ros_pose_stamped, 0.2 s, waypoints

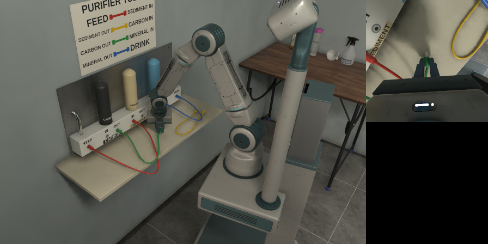R 488 -83 33, 14 -27 -95, -89 -45 0, 13. Base. Camera -137 1039 928, 34 -76 -55, -91 -42 1
pose: {position: {x: 0.4880, y: -0.0827, z: 0.0328}, orientation: {x: 0.840, y: -0.520, z: 0.133, w: 0.081}}
gripper: {position: 0.0129}
base: {forward: 0.0000, left: 0.0000, turn_left: 0.000}

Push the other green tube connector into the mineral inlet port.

pose: {position: {x: 0.4770, y: -0.0885, z: 0.0645}, orientation: {x: 0.863, y: -0.482, z: 0.132, w: 0.075}}
gripper: {position: 0.0000}
